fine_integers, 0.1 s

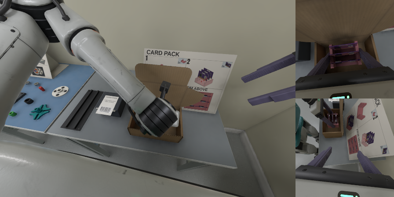R 438 -270 251, 9 52 -85, 98 -18 0, 100. L 372 21 83, 50 2 -87, 5 -100 0, 103. Base. Camera 145 15 484, 62 13 -78, 20 -98 0
43801,-27022,25115,-20841,-17443,-6003,9989,37176,2134,8289,-30239,-717,-8088,10324,0,0,0

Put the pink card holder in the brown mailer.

43777,-27015,25113,-20835,-17446,-6008,9989,37209,2148,4571,-30239,-708,-8116,9400,6,8,5
